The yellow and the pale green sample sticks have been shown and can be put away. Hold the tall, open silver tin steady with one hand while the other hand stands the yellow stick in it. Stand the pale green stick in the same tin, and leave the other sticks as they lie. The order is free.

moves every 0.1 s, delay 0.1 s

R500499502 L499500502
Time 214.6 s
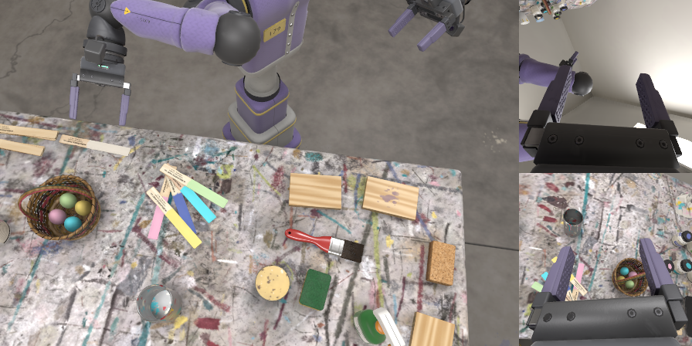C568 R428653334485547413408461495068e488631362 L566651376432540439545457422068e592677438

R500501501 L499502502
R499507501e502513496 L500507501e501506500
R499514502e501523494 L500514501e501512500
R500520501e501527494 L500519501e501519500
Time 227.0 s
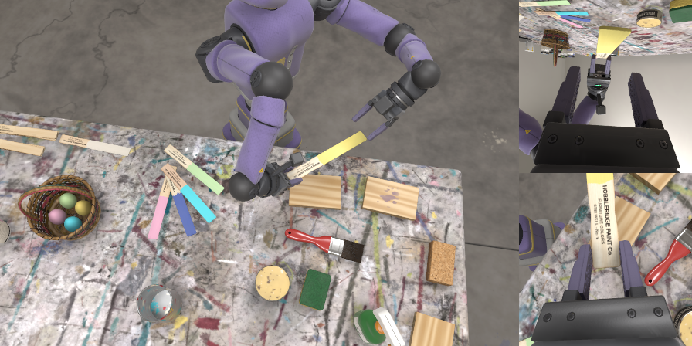C568 R521729340565565540553500415028e503667366 L561719365435564459553500415050e591716434

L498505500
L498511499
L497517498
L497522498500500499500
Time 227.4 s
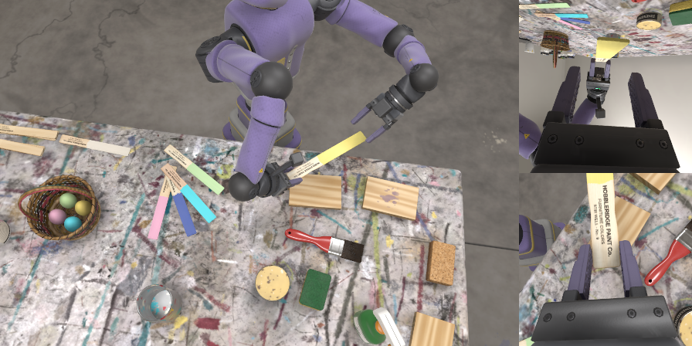C568 R521729340565565540553500415028e503667366 L560724365435564459553500415050e591719434

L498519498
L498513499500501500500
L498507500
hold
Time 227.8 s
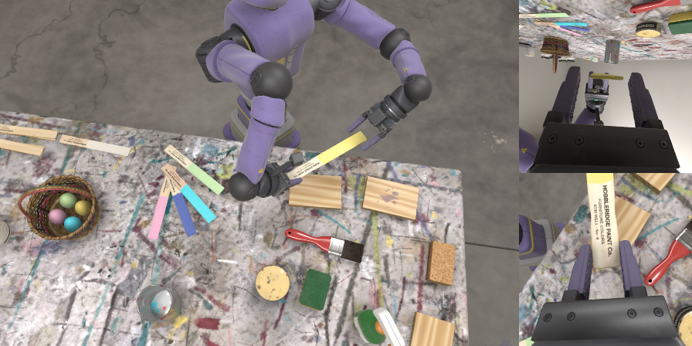C568 R521730340565565540553500415028e503667366 L560730363435564460552500415050e590722434

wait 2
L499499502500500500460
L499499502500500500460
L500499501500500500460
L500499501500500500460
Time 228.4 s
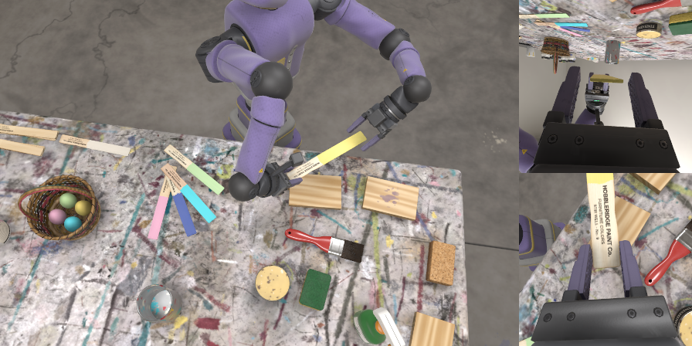C568 R521729340565565540553500415028e503667366 L560730364435564460552500415045e590722435

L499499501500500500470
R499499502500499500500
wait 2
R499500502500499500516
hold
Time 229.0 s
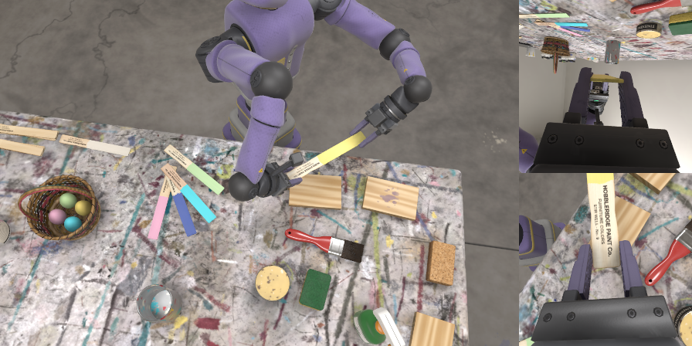C568 R521729340565565540552500415028e503667366 L560730364435564460552500415028e590722434

hold
hold
hold
hold
R498497500
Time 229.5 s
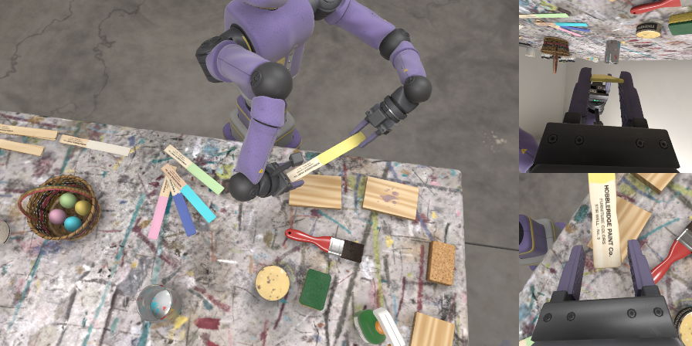C568 R521730340564565541553500415044e503667365 L560730363435564460552500415028e590722434

R495495498
R488491494500501500500
R481485489500503500500
R474486483500510499500
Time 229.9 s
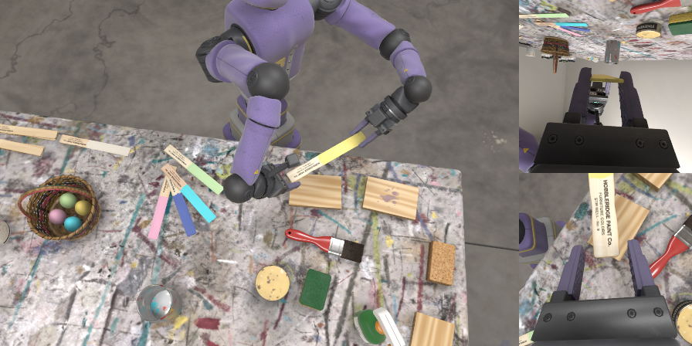C568 R517727337565565540552500415044e502666365 L560730363435564460552500415028e590722434

R468492477500520498500
R465498472500528498500
R463502469501533498500
R462505467501537498500
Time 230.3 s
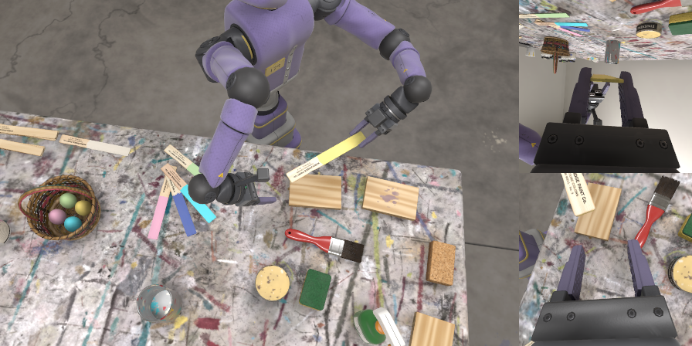C568 R501724324577562512515500401044e489664359 L560730363435564460552500415028e590722434

R461506466500538498500
R461506467499538498500
R460506467498539498500
R458506467498539498500 L500500502
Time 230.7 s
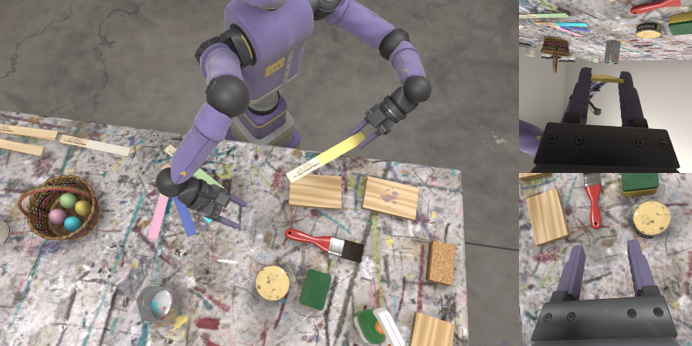C568 R484727308573559466458500409044e481665356 L560730363435564460552500415028e590722434

R457506467498539499500
R457506468498539499500
R456506469498539499500
R455505470497539499500e498508495
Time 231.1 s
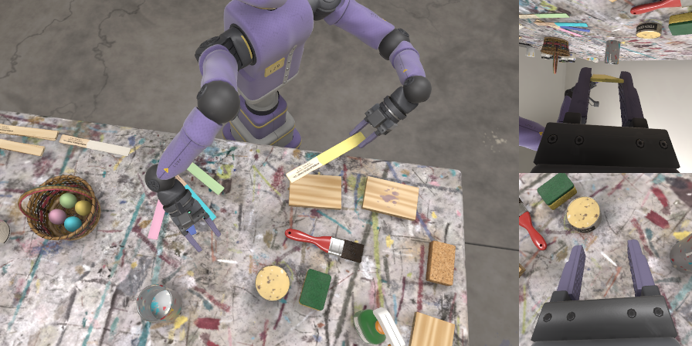C568 R467730295549557434419500441044e478667355 L560730363435564460552500415028e590722434

R455505470497539500500e500510494
R454505471497539500500
R454505473497539500500
R455505475497538501500
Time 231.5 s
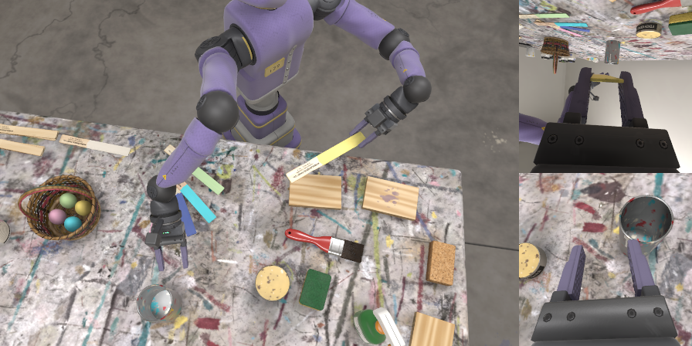C568 R447732281504553416400500495044e477672352 L560730363435564460552500415028e590722434

R458505477498536501500
R466504482498531500500e502530490
R476502488498522501500
R487500494498513501500
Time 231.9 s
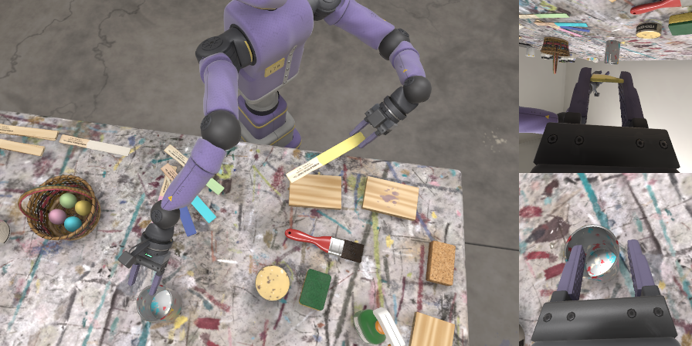C568 R430735271464551422409500542044e478683347 L560730363435565460552500415028e590722434

R495499499
hold
hold
hold
hold
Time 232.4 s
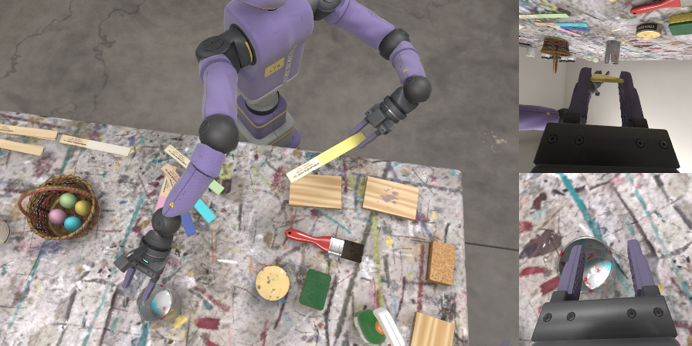C568 R428735269458550425413500549044e477686346 L560730363435564460552500415028e590722435

hold
R501499503
hold
R501499503
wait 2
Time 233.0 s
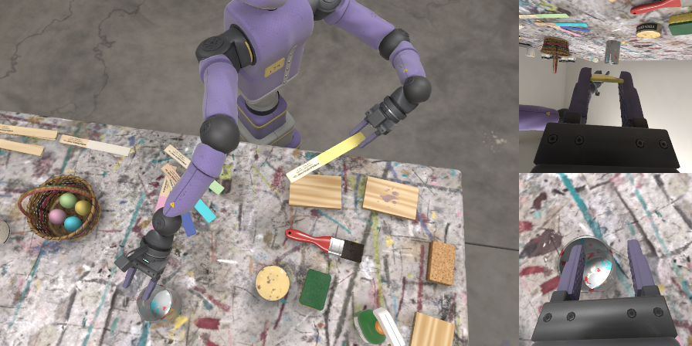C568 R428735269458550425413500549044e477686346 L560730363435564460552500415028e590722434

R498507501500501501490
R497516499
R496521497e497527495
R496523496e495529498
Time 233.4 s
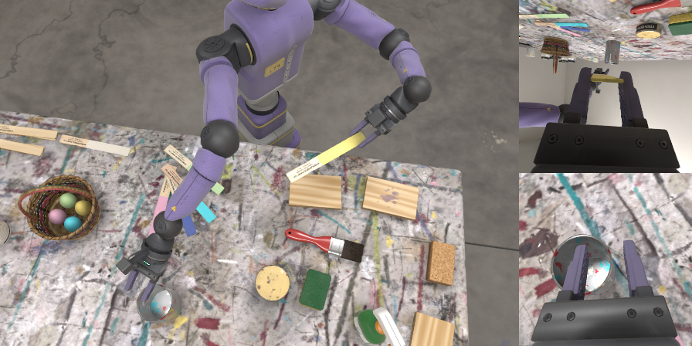C568 R427741268457550425413500550034e477693345 L560730363435564460552500415028e590722434

R497521497e492526498
R497517499e492521500
R498513500
R499509501
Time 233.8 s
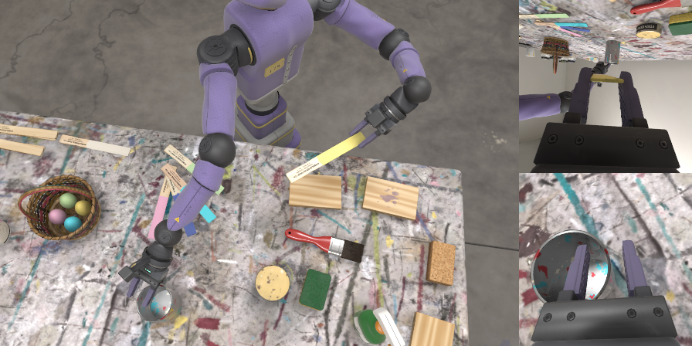C568 R425750265457550425413500550034e473703345 L560730363435564460552500415028e590722435

R500504502
hold
hold
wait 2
R501499504
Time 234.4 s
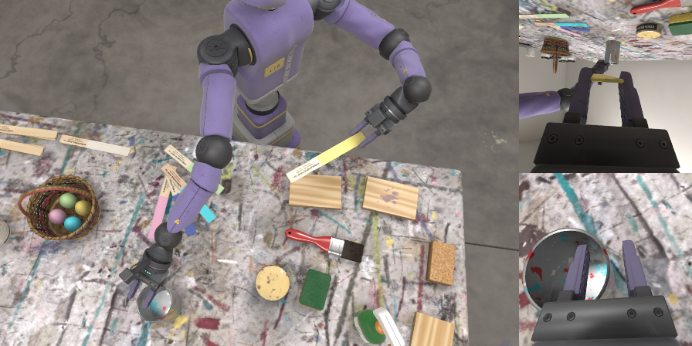C568 R425751265457550425413500550034e472704345 L560730363435564460552500415028e590722435

R501499505
hold
hold
hold
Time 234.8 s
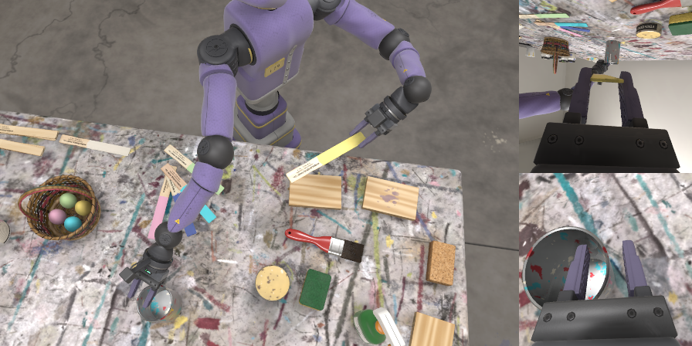C568 R425751265457550425413500550034e473704345 L560730363435564460552500415028e590722435

R500499503500500500466
hold
hold
R501498504
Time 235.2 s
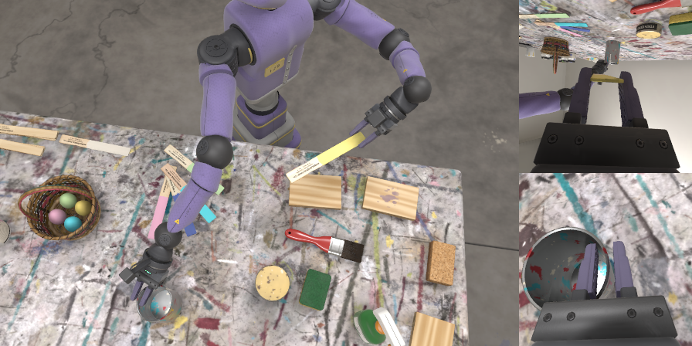C568 R425751265457550425413500550008e473704345 L560730363435564460552500415028e590722435

hold
hold
hold
hold
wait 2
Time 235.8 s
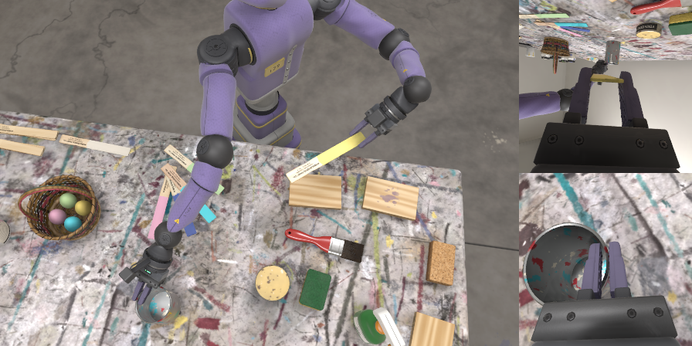C568 R425751265457550425413500550007e473703345 L560730363435564460552500415028e590722434

R501500502
hold
hold
hold
R501496502
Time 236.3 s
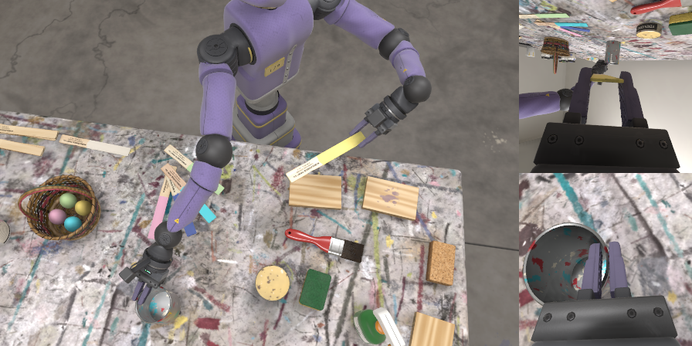C568 R425751265457550425413500550007e472703345 L560730363435564460552500415028e590722434

R500491503
R499484504499498500500
R497482505500495500500
R494485507500489500500e494493499
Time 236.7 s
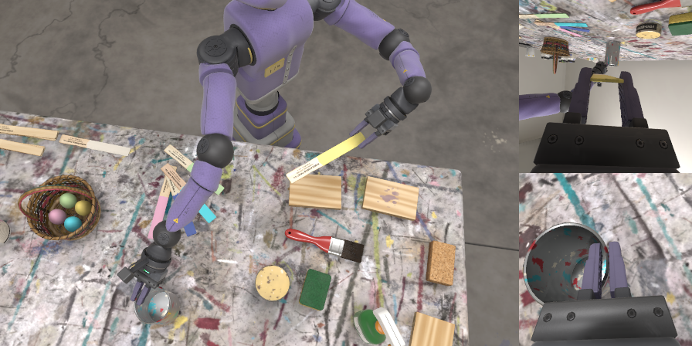C568 R425748265458550424413500549007e473701345 L560730363435565460552500415028e590722435

R491490508500483500500e488500499
R490495509500478500500e481504501
R493498511499475500500e475504502
R500499514499475500500e479503503
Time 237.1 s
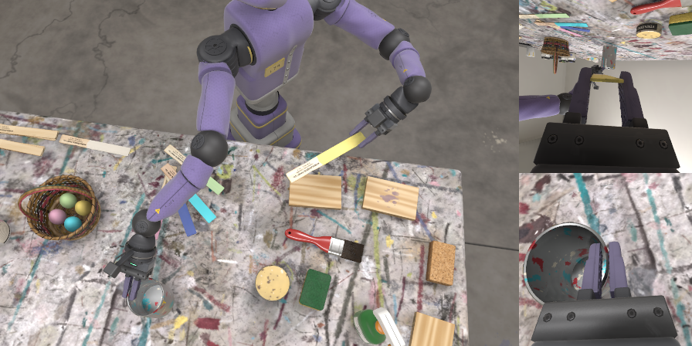C568 R421744268482551416402500521007e466699345 L560730363435564460552500415028e590722435

R508499516500475500500
R517499518500475500500
R526499521500475500500
R535499523500475500500
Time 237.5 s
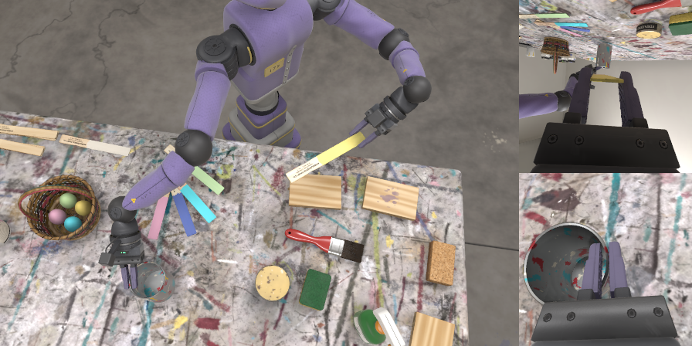C568 R425744275514550415401499483007e462699345 L560730363435564460552500415028e590722435

R542499525500475500500 L499498501500499500500
R547499526500477500500 L497492500503496502500
R550499526501479499500 L494484498508492505500
R551500525501481499500 L488472494514486509500
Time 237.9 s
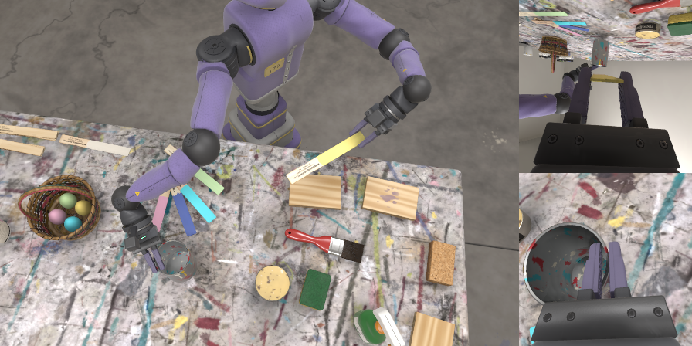C568 R444743286543550425413498450007e470697345 L559728363435565460556505417028e590720433

R551500525500483500500 L483461490520481513500
R551500524500484500500 L481457488523478515500
R551500523501484500500 L481456488524476516500
R551499524501485500500 L481458488524475516500
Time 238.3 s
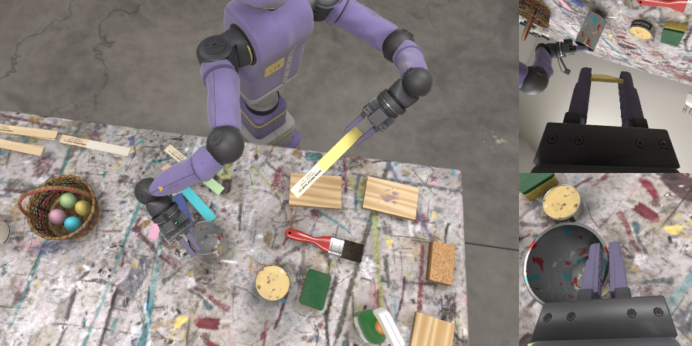C568 R463744295558550436426498432007e481695345 L553714358434564461571535439028e589712425

R551499524501486499500 L480461488525475516500
R550500524501486499500e530495510 L480465488525476517500
R547502522501486500500e528496511 L480469488525476517500
R538507518501489500500e523501510 L480474489525476516500
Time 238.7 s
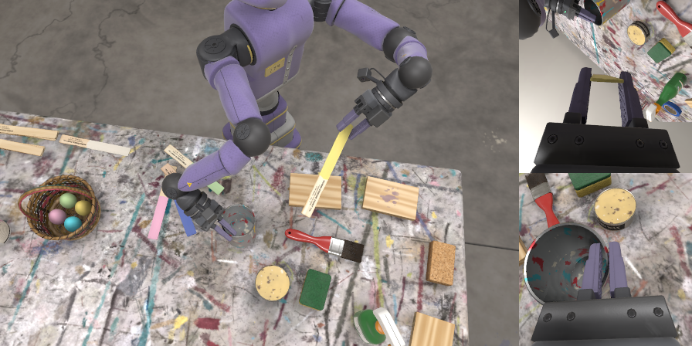C568 R487744306572550452445499417007e498692351 L543695351433563460570571493028e582696414

R527511514501493500500e516505507 L480478488526476516500
R515513509500496500500 L480483488526476516500
R506514504500498500500 L481488488526477516500
R502510502 L481493488525477516500
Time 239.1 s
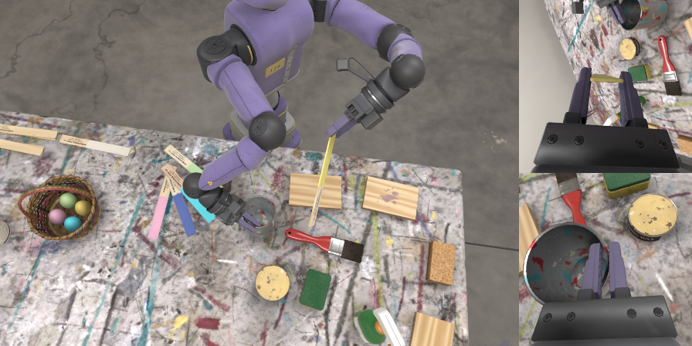C568 R497748310576550458452499412007e502694353 L535687345432562461548578540028e576690409

R500505502 L481497488525476516500
L481502489526476516500
L481506489526477516500
L481509488526477516500
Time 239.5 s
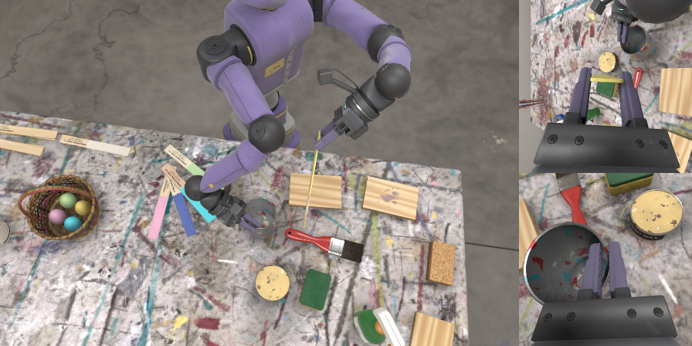C568 R497751310576550459453499412007e502696352 L525686338431560460502557582028e568686404

L481512489526478516500
L481515489526479515500
L482518490524480514500
L485522493517485510500
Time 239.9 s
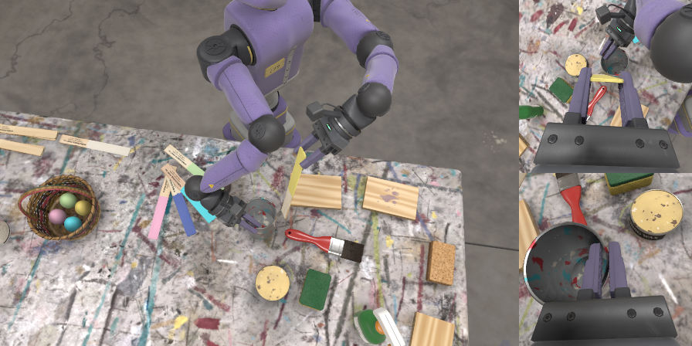C568 R497751310576550459453499412007e502696352 L517692331430559461463517591028e561688400

L488527495511490507500
L490532497
L491535498501499501500
L492537498
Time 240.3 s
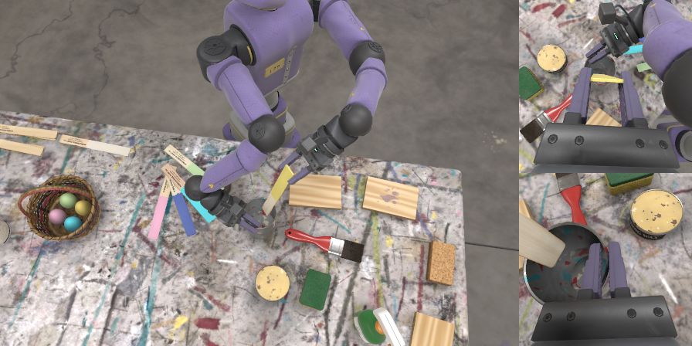C568 R497751310576550459453499412007e502696352 L512706327429558460451500587028e560696398

L492538498
L492536498
L492532499
L494525500
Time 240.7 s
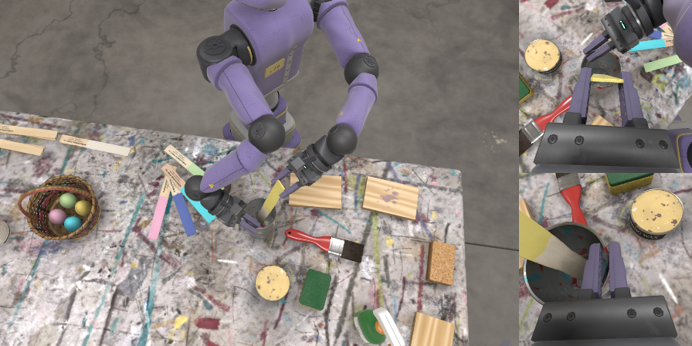C568 R497751310576550459453499412007e502696352 L508722325429558460451500587028e558704397

L496518501
L498510502
L500505502
hold
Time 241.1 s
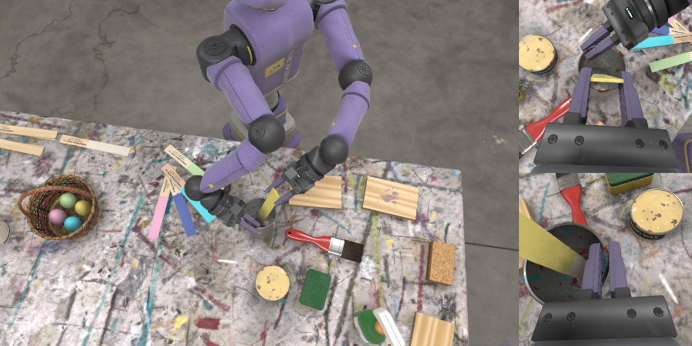C568 R497751310576550459453499412007e502696352 L506729324429558460451500587028e557707397

L500500503
hold
hold
L500500503500500499516
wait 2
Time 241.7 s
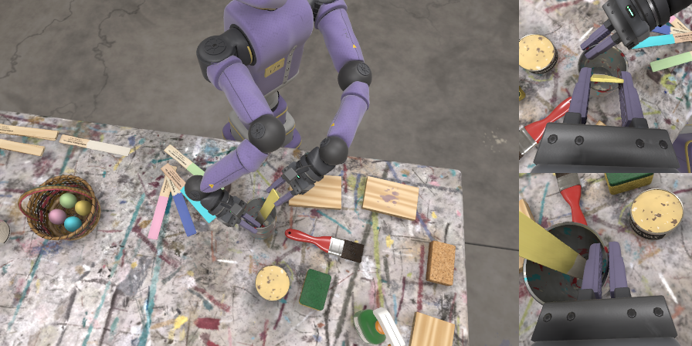C568 R497751310576550459453499412007e502696352 L506730324429558460451501587028e556707397

hold
hold
hold
hold
